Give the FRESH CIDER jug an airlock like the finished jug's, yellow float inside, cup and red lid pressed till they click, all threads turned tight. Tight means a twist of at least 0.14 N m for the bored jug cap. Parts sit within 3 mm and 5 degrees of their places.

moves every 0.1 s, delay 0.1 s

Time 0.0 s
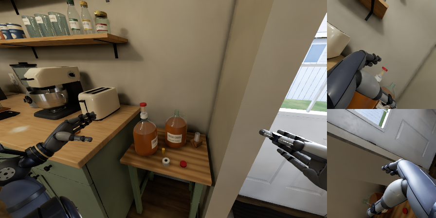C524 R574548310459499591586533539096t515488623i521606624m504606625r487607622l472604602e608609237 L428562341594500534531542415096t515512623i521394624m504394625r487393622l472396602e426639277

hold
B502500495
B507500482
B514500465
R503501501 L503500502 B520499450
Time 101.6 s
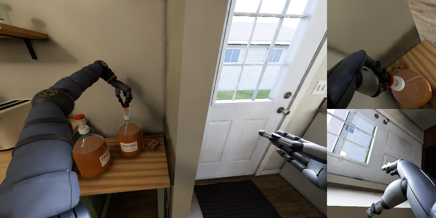C524 R574548311459499591586533539096t515488623i521606624m504606625r487607622l472604602e607610239 L443561401500600503400500498007t511473625i523453623m506449624r490460563l479461557e415534330

hold
hold
hold
hold
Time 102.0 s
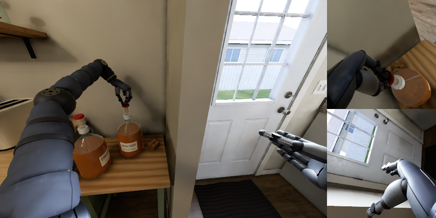C524 R574548311459499591586533539096t515488623i521606624m504606625r487607622l472604602e608609238 L443560401499600501400499498004t514469624i523451624m506449624r490460563l479461557e417534330

L502492500i500499500
L502481498501500499500t501498499i501492501m500493501
L502476489506500500500t500515502i502478503m500479503r500500502l500500501
R499500499 L499478478511500501500t500527502i501469502m500472502l500500502
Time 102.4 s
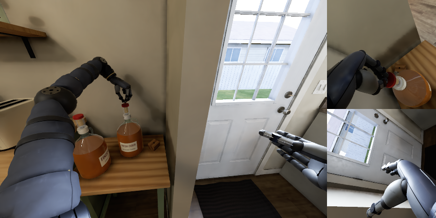C525 R574549310459499591586534539096t515488623i521606624m504606625r487607622l472604602e608609237 L443556400500600502400500498000t515463623i523449624m506447624r490460563l479461557e418532329

L498483468513500501500t500524501i500474500m500475501r500500502
L500488463513500500500i499485498m500485499r500500502l500500502
L505491458510501500500i499494499
L508492454505501500500
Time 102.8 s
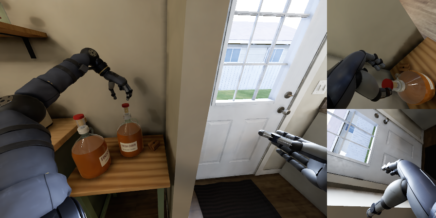C524 R574548311459499591586533539096t515488623i521606624m504606625r487607622l472604602e608610238 L443548389498598520400499497056t515489625i524418626m506418626r490460565l479461559e399537317

L508493451
R501500499 L507493450500500500500
L506494454
L505495460
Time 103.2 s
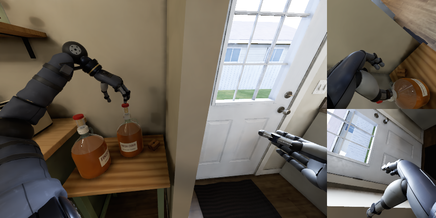C524 R574549310459499591586533539096t515488623i521606624m504606625r487607622l472604602e608609237 L446545368499597526400499498060t515491625i524416626m506415625r490460566l478461560e391552312

L503501470499501501500
L502508481
L501513492
L500516498
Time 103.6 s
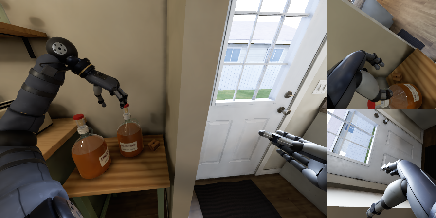C524 R574549310459499591586533539096t515488623i521606624m504606625r487607622l472604602e608610237 L448546355498596526400499498060t515491625i524416626m506415625r490460566l479461560e390559312

L500512500
L500505500500500500500
hold
hold
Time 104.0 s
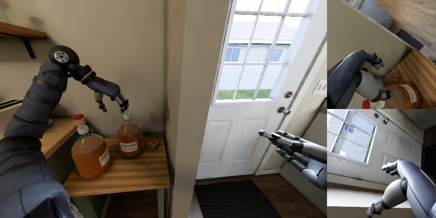C525 R574549310459499591586533539096t515488623i521606624m504606625r487607622l472604602e608609237 L448550354498597526400499498060t515491625i524416626m506415625r490460566l479461560e390565312

hold
hold
hold
hold
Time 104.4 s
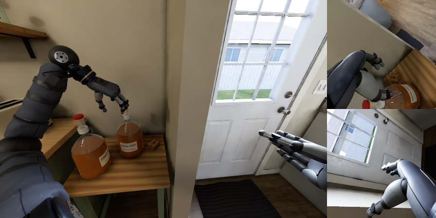C524 R574549310459499591586533539096t515488623i521606624m504606625r487607622l472604602e608609237 L448550354498597526400499498060t515491625i524416626m506415625r490460566l479461560e390565312

hold
hold
hold
hold
